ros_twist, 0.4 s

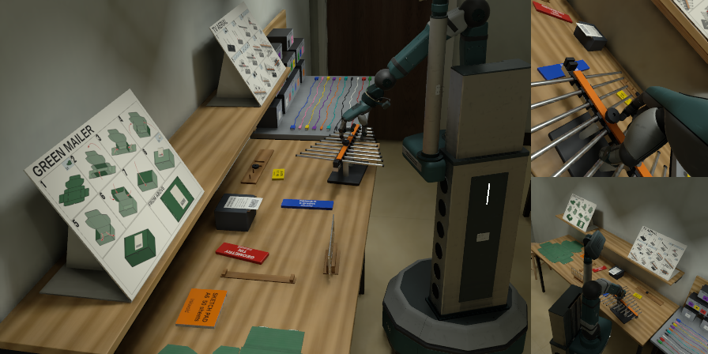R 118 391 161, 0 0 -100, 19 98 0, 34, tips 15 15 125, 14 84 125, 6 44 74. Base. Camera -1791 970 1025, 88 -11 -45, -16 -98 -7

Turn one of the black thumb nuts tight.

twist: {linear: {x: -0.045, y: -0.038, z: -0.001}, angular: {x: 0.01, y: 0.00, z: 0.09}}
gripper: {position: 0.030}
thumb: {thumb_x: 0.000, thumb_y: 0.000, thumb_z: 0.000}
index: {index_x: 0.004, index_y: -0.014, index_z: 0.000}
middle: {middle_x: 0.000, middle_y: 0.000, middle_z: 0.000}
cmd_vel: {linear: {x: 0.000, y: 0.000}, angular: {z: -0.002}}
